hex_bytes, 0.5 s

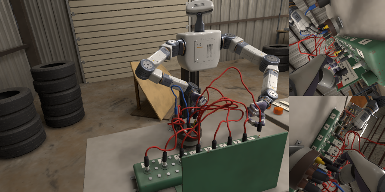R 233 495 935, -56 20 -81, 82 2 -57, 13, tips 15 32 124, 23 61 125, 7 61 125, -10 43 56, -22 42 51. L 503 516 806, -15 21 -97, 99 -1 -16, 13, tips 15 -33 124, 23 -60 125, 7 -60 125, -10 -43 56, -22 -42 51. Base. Camera 674, -3 37 93, 100 9 0

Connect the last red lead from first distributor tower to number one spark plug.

88680C81C80D8238D2FE68008008008008008008008008008008008008008008008D27FD8C57EA84C795FFF800800800800800800800800800800800800800800800800800800
